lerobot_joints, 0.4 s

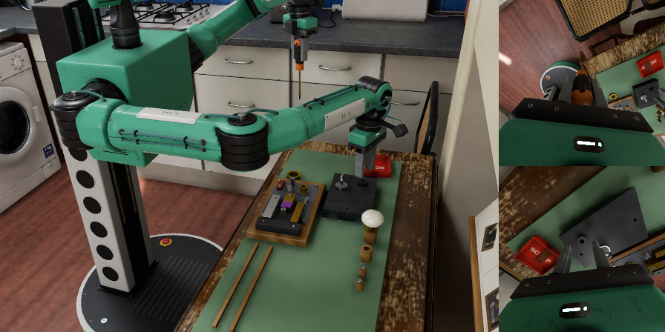R joints 91 5 -90 63 91 -90 -100, 681 47 837, -1 0 -100, -36 -93 0, 40. L joints 129 73 -101 121 113 -106 104, 422 367 1022, 1 -1 -100, 81 -59 1, 31. Torso joints 479. Base. Camera 786 -1012 1469, -32 80 -51, 94 35 -5
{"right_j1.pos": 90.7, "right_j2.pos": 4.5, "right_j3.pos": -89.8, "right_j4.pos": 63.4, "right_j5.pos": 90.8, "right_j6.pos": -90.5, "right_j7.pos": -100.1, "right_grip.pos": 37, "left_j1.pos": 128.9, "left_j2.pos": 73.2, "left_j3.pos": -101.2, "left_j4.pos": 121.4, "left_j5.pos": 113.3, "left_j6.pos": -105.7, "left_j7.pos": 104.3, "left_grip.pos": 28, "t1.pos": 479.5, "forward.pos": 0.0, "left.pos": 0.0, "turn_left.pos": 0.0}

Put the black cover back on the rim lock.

{"right_j1.pos": 89.6, "right_j2.pos": 4.6, "right_j3.pos": -89.3, "right_j4.pos": 63.4, "right_j5.pos": 89.6, "right_j6.pos": -90.3, "right_j7.pos": -100.0, "right_grip.pos": 37, "left_j1.pos": 128.8, "left_j2.pos": 73.2, "left_j3.pos": -101.2, "left_j4.pos": 121.4, "left_j5.pos": 113.2, "left_j6.pos": -105.6, "left_j7.pos": 104.2, "left_grip.pos": 0, "t1.pos": 481.1, "forward.pos": -0.1, "left.pos": 0.0, "turn_left.pos": 0.0}
